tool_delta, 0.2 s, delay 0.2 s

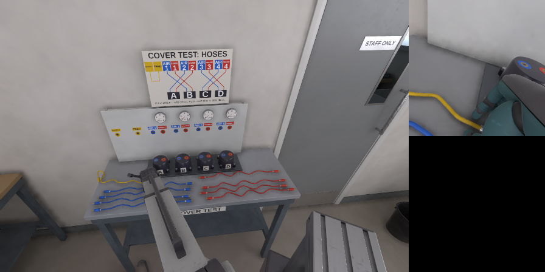R -349 830 711, -37 93 1, 2 -1 100, 5, tips 15 30 122, 16 65 123, 6 36 87, -9 32 78, -18 32 71. Base. Head -64 35. Camera 1696, 0 58 82, 100 0 0

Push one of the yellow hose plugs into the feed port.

R499500502500500500498t500500500i504492498m500500500r500500499l500500500 B500500500
